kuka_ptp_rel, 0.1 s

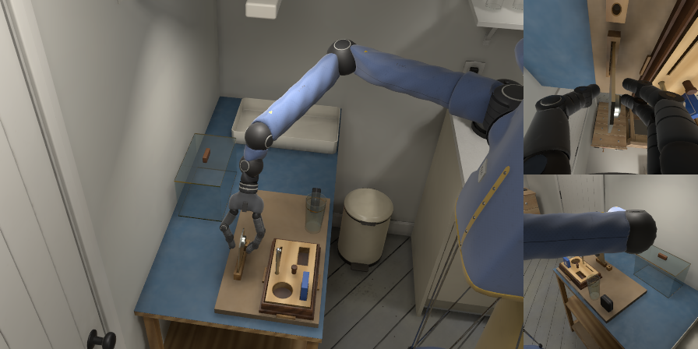R joints 88 33 -105 94 -47 10 -30, 819 -5 141, 3 50 -87, -100 -3 -5, 36, tips 0 -30 176, 15 29 178, -15 29 178. Torso joints 813. Base. Camera 577 1145 1463, 12 -75 -66, -99 -17 2

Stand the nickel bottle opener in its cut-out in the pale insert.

GRIP(27.3)
SET_thumb({thumb_x 0.0, thumb_y 1.4, thumb_z 0.0})
SET_index({index_x 0.0, index_y -1.3, index_z 0.0})
SET_middle({middle_x 0.0, middle_y -1.4, middle_z 0.0})
